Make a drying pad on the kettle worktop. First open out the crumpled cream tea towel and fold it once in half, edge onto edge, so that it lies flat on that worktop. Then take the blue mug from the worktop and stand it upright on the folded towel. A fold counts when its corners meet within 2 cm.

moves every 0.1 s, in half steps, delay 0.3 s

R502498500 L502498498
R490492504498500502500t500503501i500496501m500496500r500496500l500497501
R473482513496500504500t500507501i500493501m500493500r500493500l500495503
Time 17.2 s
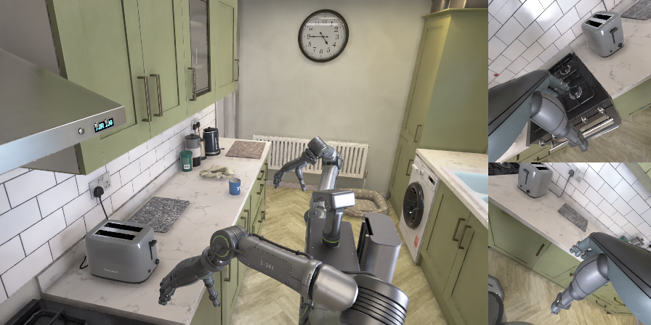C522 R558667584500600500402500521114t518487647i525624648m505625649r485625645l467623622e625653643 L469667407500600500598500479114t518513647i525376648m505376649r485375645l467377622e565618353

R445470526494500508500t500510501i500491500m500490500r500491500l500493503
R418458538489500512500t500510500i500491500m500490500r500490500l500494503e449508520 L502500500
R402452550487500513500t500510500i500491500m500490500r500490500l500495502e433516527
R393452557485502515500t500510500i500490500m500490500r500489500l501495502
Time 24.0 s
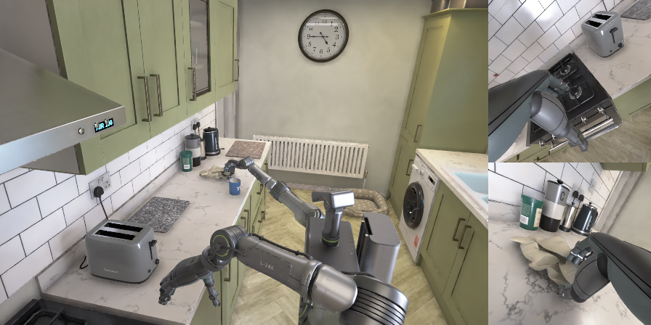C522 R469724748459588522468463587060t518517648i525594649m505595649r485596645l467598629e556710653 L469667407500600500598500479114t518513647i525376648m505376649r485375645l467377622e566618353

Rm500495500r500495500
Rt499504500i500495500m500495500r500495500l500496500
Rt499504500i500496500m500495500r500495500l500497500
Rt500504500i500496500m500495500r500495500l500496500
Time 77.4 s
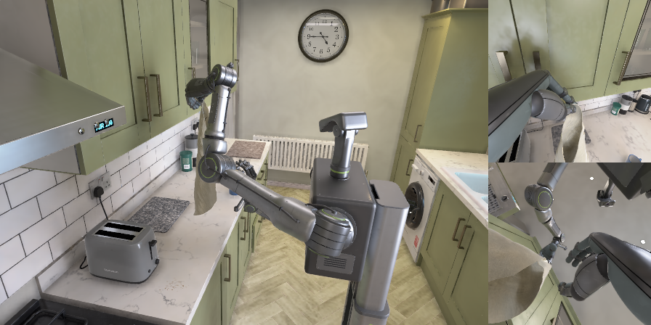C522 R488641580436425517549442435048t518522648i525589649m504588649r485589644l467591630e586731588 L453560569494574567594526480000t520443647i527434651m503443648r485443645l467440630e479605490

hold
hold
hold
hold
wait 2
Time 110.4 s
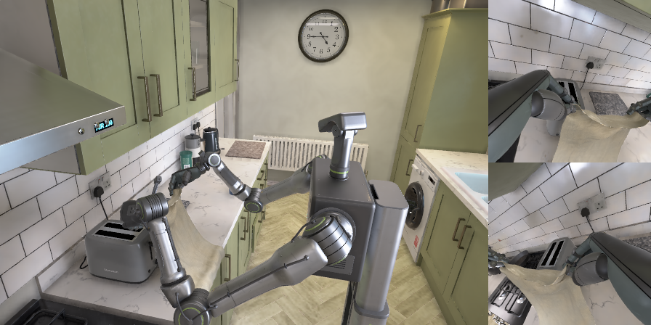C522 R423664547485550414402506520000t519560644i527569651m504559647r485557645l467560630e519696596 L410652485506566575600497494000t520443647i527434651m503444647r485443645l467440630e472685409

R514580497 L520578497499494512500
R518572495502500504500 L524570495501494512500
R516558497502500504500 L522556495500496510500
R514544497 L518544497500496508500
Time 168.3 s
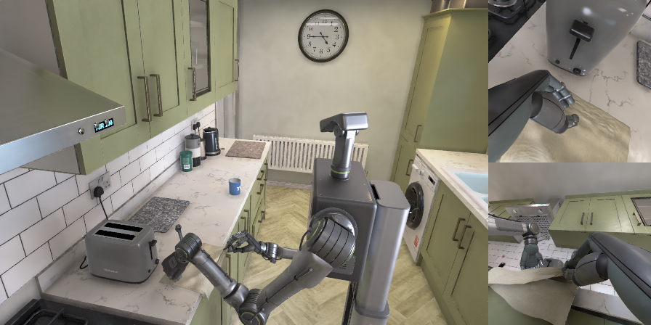C522 R488727537413511453484402507000t518552648i526559649m507562651r486552642l467560630e615735541 L436722505515567573582450528025t518465648i525423649m505423649r485424644l468421630e516722448

hold
L502498500r500499500
Ll499499501
L502500500r500499500l499500501
L502502500
Rt505537480i497482492m499488493r499504501l500504500
Rt502509494i499500498m498503497r499514502l499513501 Ll499499500
Rt500484500i499517500m498513498r499519502l499522501
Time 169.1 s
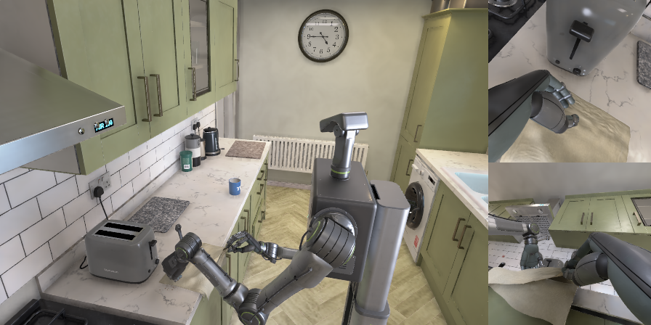C522 R488727537413511453484402507000t518552648i526559649m507562651r486552642l467560630e615735541 L436721505516567573582450528025t518465648i525423649m505423649r485423645l468420630e516722448

Rt500478501i499519501m499515499r500521502l500514500 Lr499498501
Rt500476502i500519500m500515500r500515501l501507499 L502502498
Rt500491501i499513499m500511500l501504499 Ll498499500
Rt500499500i499508498l501503499
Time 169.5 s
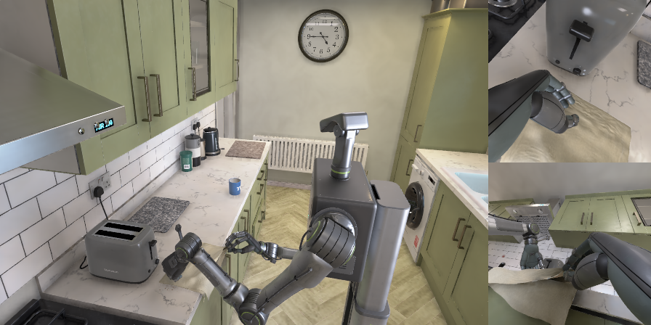C522 R488727537413511453484402507007t518545647i525568649m505571648r485569644l466577631e615735541 L436722505516567572582450528025t518465648i525423649m505423649r485423644l468421630e516722448

hold
Rm500499500 Ll498498500
Rt500501500i500499500m500498500
Ri500498501m500497500
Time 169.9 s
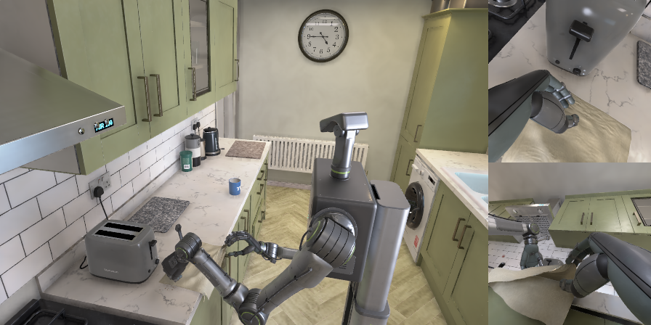C522 R488727537413511453484402507037t518531648i525585648m505585649r485580645l467582630e615735541 L436722505516567572582450528025t518465648i525423649m505423649r485423645l467421630e516722448

Ri500497501m500497500
Ri500497501m500497500 Lr500497501l499498500
Ri500497501m500497500
Ri500497500
R506500500i500498500 L502502500
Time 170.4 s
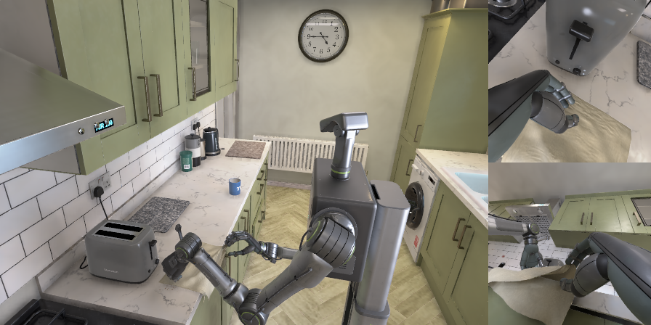C522 R488727537413511453484402507033t518532648i525583649m505582649r485580645l467582630e615735541 L436722505516567572582451528025t518465648i525423649m505423649r485423645l467421630e516722448

R514500503m500499500
R524502507i500499500
R533502513 Lr499497500
R541500522496498494500
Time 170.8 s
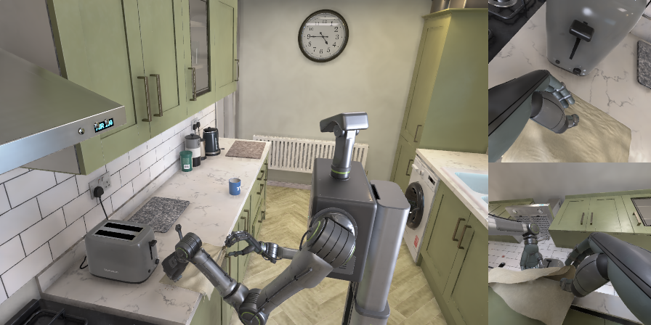C522 R488727537413511453484402507030t518532648i525580649m505579649r485580645l467582630e616735541 L436722505516567572582450528025t518465648i525423649m505423649r485423645l468420630e516722448

R545498530493494488500
R542494536489488481500 L502502498l498498501
R538492540487486477500m500501500
R530490537487488477500 Lr500497501
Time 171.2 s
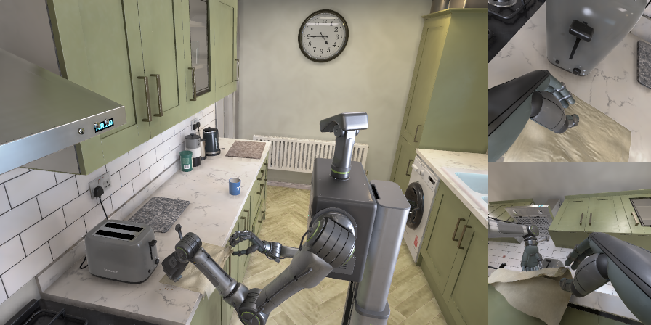C522 R494727540413513452481402508030t518532648i525579649m505579649r485580645l467582630e622734543 L436722505516567572582450528025t518465648i525423649m505423649r485423644l467420630e516722449

R525492531489490479500i500501500 Ll498499500
R517494519
hold
Lr499497502
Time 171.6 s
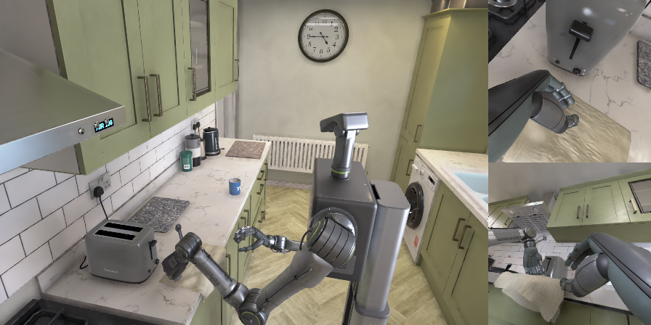C522 R500727546419520444468406513030t518532648i525579649m505580649r485580645l467582630e628733552 L436722505516567572582450528025t518465648i525423649m505423649r485422644l467420630e516722448

hold
R502498500500500500500
hold
Lr500497501
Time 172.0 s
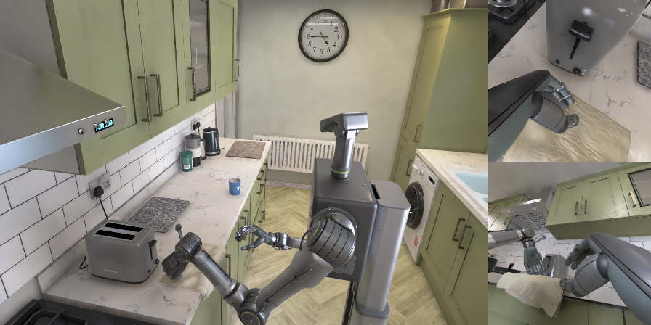C522 R501727548421521443465407514031t518532648i525580649m505580649r485580645l467582630e630732554 L436721505516567572582450528025t518465648i525423649m505423649r485423645l467420630e516722448

hold
hold
hold
hold
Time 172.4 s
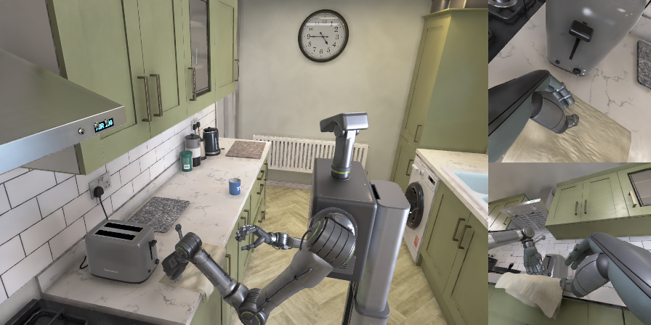C522 R501727548421521443465407514031t518532648i525580649m505580649r485580645l467582630e630732554 L436722505516567572582451528025t518465648i525423649m505423649r485423645l467420630e516722448

hold
Lr499497500l499499500
hold
hold
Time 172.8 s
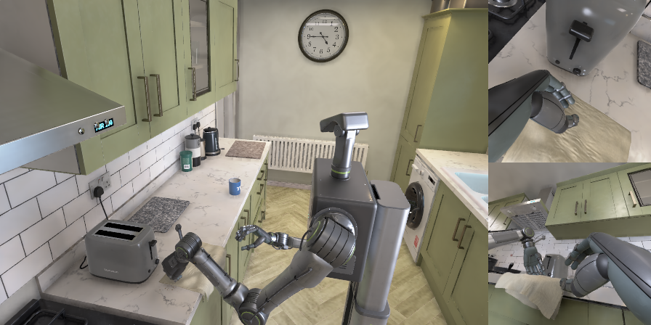C522 R501726548421521443465407514031t518532648i525580649m505580649r485580645l467582630e630732554 L436722505516567572582450528025t518465648i525423649m505423649r485423645l467420630e516722448

hold
hold
hold
Lr500496501
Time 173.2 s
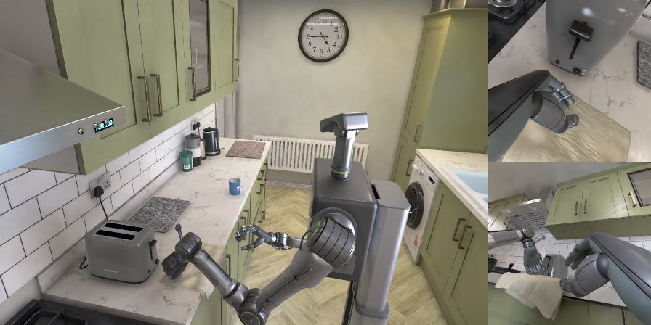C522 R501726548421521443465407514031t518532648i525580649m505580649r485580645l467582630e630732554 L436722505516567572582450528025t518465648i525423649m505423649r485423644l467420630e516722448

hold
hold
R494488498506498494500t500497500i500502500m500502500r500503500l500503500
R486478495513496489500t500494500i500506500m500506500r500506500l500507500
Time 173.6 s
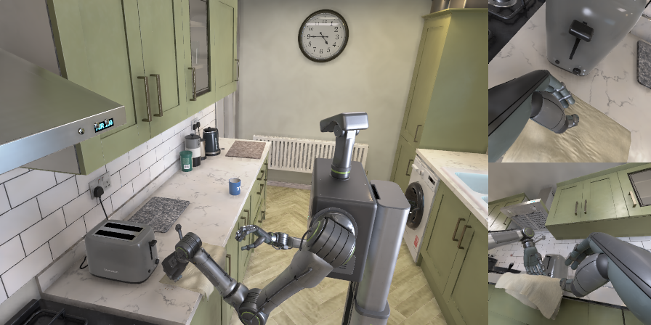C522 R501726548421521443465407514031t518532648i525580649m505580649r485580645l467582630e630732554 L436722505516567572582450528025t518465648i525423649m505423649r485423644l467420630e516722448

R476464495519492483500t500491500i500509500m500509500r500509500l500509500
R470456495523492477500t500491500i500509500m500509500r500509500l500509500 Lr499497502
R466450495527492475500
R464450494527492475500
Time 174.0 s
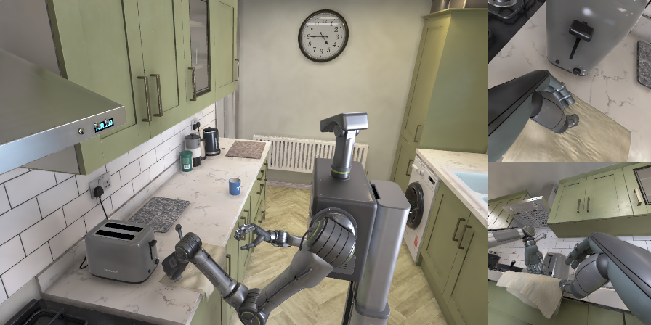C522 R500725547423527443461408510039t518527648i525584649m505584649r485585645l467588630e630732556 L436722505516567572582450528025t518465648i525423649m505423649r485423644l467420630e516722448

R460452494527494475500 Ll499499501
R456458492529492473500
R450464490531492471500
R445472486533492469500
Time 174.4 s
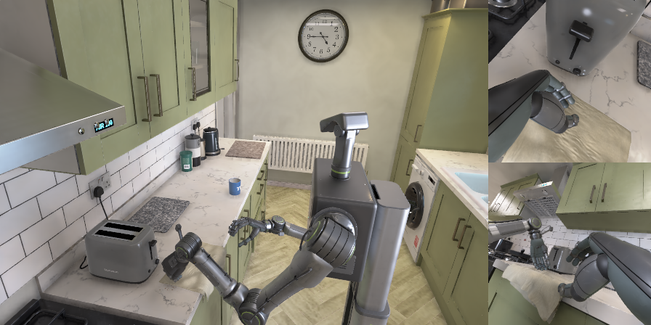C522 R494718546431545444449414494054t518520648i525591649m504591649r485592645l467595630e625733564 L436722505515567572582451528025t518465648i525423649m505423649r485423645l467420630e516722448

R439480485535492468500 Lr500496500
R435488483535492468500
R431494481535492468500 Ll499499500
R431496479536492466500
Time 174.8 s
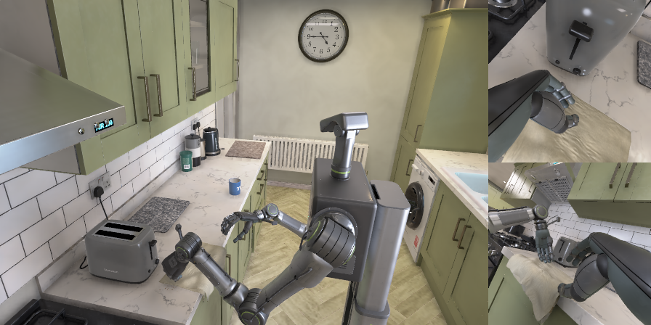C522 R487714545443565450436426477054t518520648i525591649m504592649r485592645l467595630e610735573 L436721505515567572582451529025t518465648i525423649m505423649r485423645l467420630e516722448

R431498477536490466500
R431498477535490468500 Ll498499500
R431500477535490468500
R435504475535490468500
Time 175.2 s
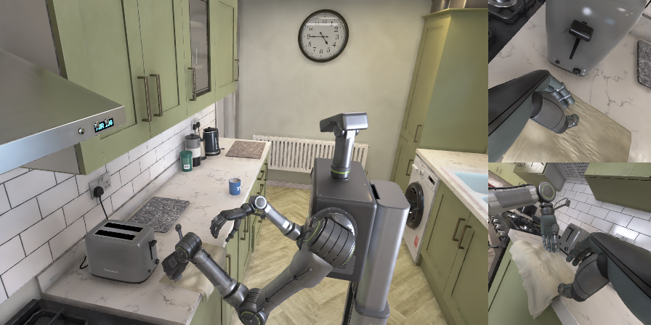C522 R476714542460583462426446460054t518520648i525592649m504592649r485592645l467595630e585735574 L436722505516567572582450529025t518465648i525423649m505423649r485423644l468421630e516722448

R439512477535490468500 Ll499498500
R449524478533490469500
R459536480529490473500 L502500498r499497502
R471544483525492477500 L504490494l498499500
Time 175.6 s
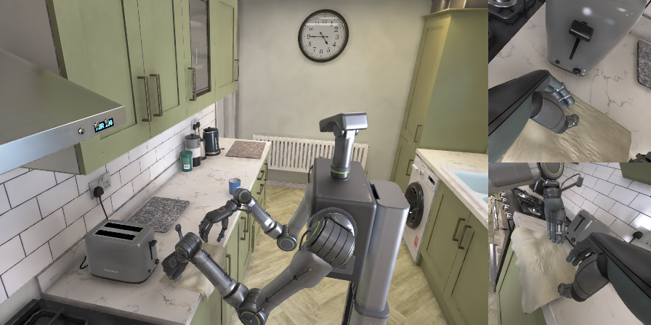C522 R464716539481596480420473446054t518520648i525592649m504592649r485592645l467595630e553729565 L436722505516567572582450529025t518465648i525423649m505423649r485423644l468421630e516722449

R479546487521494481500 L508476490
R486542489517496487500 L513454481
R492532494512496491500 L517434473r500500499l501500500
R496518496508498494500 L524424457502500500500r501502499
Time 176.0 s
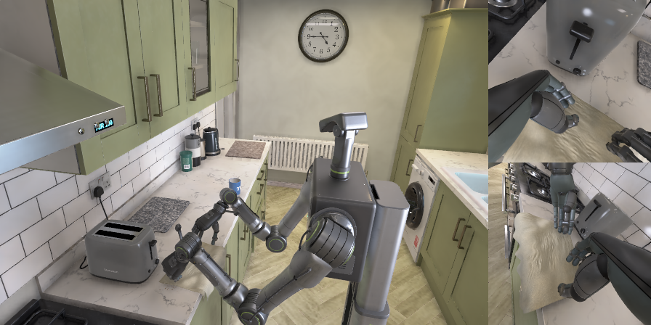C522 R459722537494600493420491440054t518520648i525592649m504592649r485592645l467595630e544726558 L436721505516567572582450529025t518465648i525423649m505423649r485421646l467420630e516722448

R500508498 L529424443504500500500r501502499l501501500
L533430429506502498500r500502499
L535436421508502498500
L536442419508502498500
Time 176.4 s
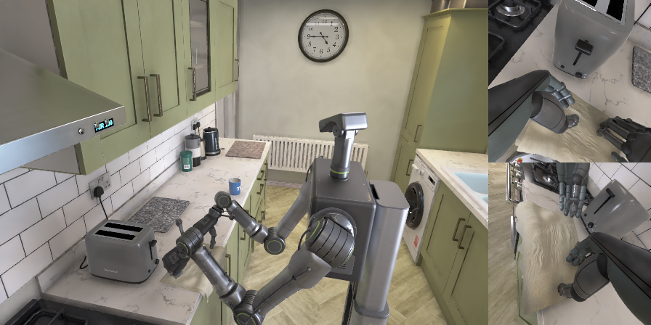C522 R457727537500600500421500438054t518520648i525591649m505591649r485592645l467595630e541725553 L439711500515567573582450529025t518465648i525423649m505423649r485421645l467420630e512721445

L535448425508502498500
L531458437506502498500
Rm500501501 L524466451
L515478469
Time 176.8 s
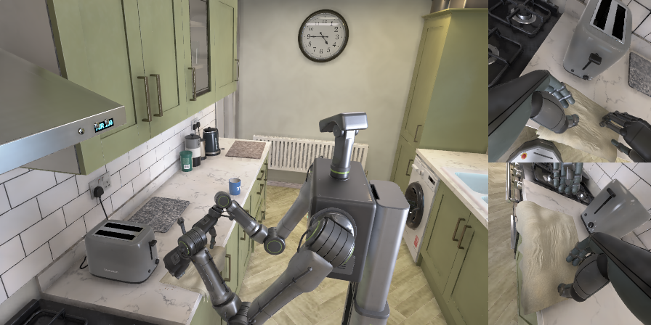C522 R457727537500600500421500439054t518520648i525591649m505591649r485592645l467595630e541724552 L445700486515563576582449526025t518465648i525423649m505423649r485423644l467420630e505719427

L509488484502500498500
Ri501501500m501502500
hold
hold
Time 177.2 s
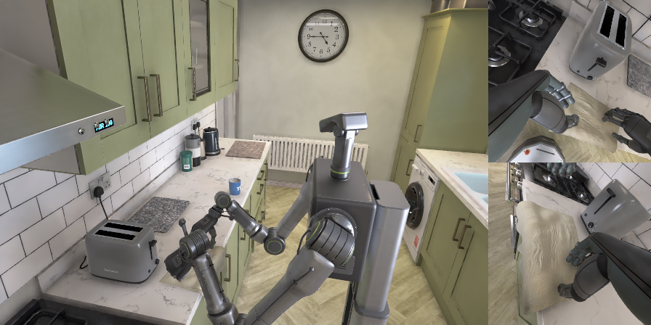C522 R457727537500600500421500439054t518519648i525591649m505591649r485592645l467595630e541724552 L448696480516562577582448525025t518465648i525423649m505423649r485423644l467420630e503718416

R502502500
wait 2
Ri499501501m499501501
Rt501500500
R500502508500498500500
R495502520500496500500
R490502538500494500500
R486502553500492498500i500501499
